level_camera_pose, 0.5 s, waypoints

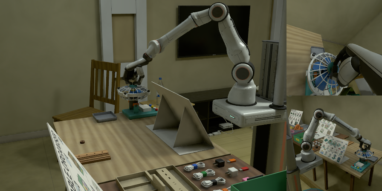R -73 433 1861, -7 100 2, -97 -7 25, 0, tips 25 56 148, 27 79 151, 9 61 97, -14 57 87, -30 57 78. Base. Camera 631, 0 26 97, 100 1 0
R482608715493600502403493525000t500500500i500500500m500500500r500500500l500500500 B500500500

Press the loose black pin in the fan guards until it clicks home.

R482612715494600502403494525006t500491506i498507505m500501498r499502497l499500498
